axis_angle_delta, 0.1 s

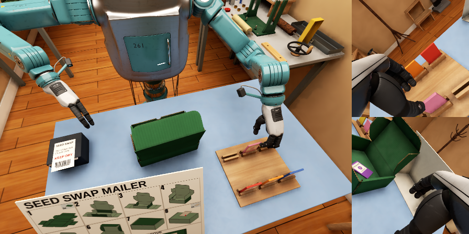R 453 -259 182, 17 12 -98, 80 56 21, 91, tips 15 -6 124, 21 99 125, 4 100 126. L 620 344 145, -1 0 -100, -99 -13 1, 32, tips 15 -23 124, 21 -70 125, 4 -71 125. Base. Camera 844 7 667, -56 9 -82, 16 99 0

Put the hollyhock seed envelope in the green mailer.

right gripper: 9.1; thumb: 0.0 0.0 0.0; index: 0.0 0.0 0.0; middle: 0.1 -0.1 0.0
left position: 0.0 -0.1 -1.9; rotation: 0.62 -0.77 -0.14 0.6; gripper: 3.3; thumb: 0.0 0.1 0.0; index: 0.0 0.0 0.0; middle: 0.0 0.0 0.0
base: 0.0 0.0 0.0
